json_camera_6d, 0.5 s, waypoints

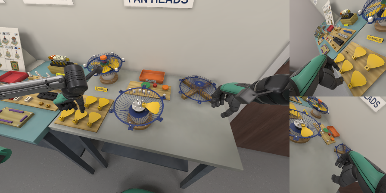R 264 44 426, 1 70 71, -21 -70 69, 30, tips 15 24 125, 21 69 126, 4 70 126, -12 70 122, -27 72 109. L -281 53 514, -1 73 69, 90 30 -31, 11, tips 16 -28 124, 15 -66 126, 6 -43 74, -10 -40 66, -21 -39 59. Base. Head 13 42. Camera 512, -1 -70 -72
{"right": {"position": [0.264, 0.044, 0.426], "rotation": [-0.977, 0.162, -0.138, -0.212, -0.696, 0.686], "gripper": 0.030, "thumb": [0.015, 0.024, 0.125], "index": [0.021, 0.069, 0.126], "middle": [0.004, 0.070, 0.126], "ring": [-0.012, 0.070, 0.122], "little": [-0.027, 0.072, 0.109]}, "left": {"position": [-0.281, 0.053, 0.514], "rotation": [0.428, -0.618, 0.660, 0.904, 0.297, -0.307], "gripper": 0.011, "thumb": [0.016, -0.028, 0.124], "index": [0.015, -0.066, 0.126], "middle": [0.006, -0.043, 0.074], "ring": [-0.010, -0.040, 0.066], "little": [-0.021, -0.039, 0.059]}, "base": [0.000, 0.000, 0.000], "head": [0.226, 0.734]}

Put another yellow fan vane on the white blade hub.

{"right": {"position": [0.264, 0.044, 0.426], "rotation": [-0.977, 0.162, -0.138, -0.212, -0.696, 0.686], "gripper": 0.030, "thumb": [0.015, 0.024, 0.125], "index": [0.021, 0.069, 0.126], "middle": [0.004, 0.070, 0.125], "ring": [-0.012, 0.070, 0.121], "little": [-0.027, 0.072, 0.109]}, "left": {"position": [-0.328, 0.089, 0.546], "rotation": [0.218, -0.658, 0.721, 0.976, 0.148, -0.161], "gripper": 0.011, "thumb": [0.016, -0.028, 0.124], "index": [0.015, -0.066, 0.126], "middle": [0.006, -0.044, 0.074], "ring": [-0.010, -0.040, 0.066], "little": [-0.021, -0.039, 0.060]}, "base": [0.000, 0.000, 0.000], "head": [0.226, 0.734]}
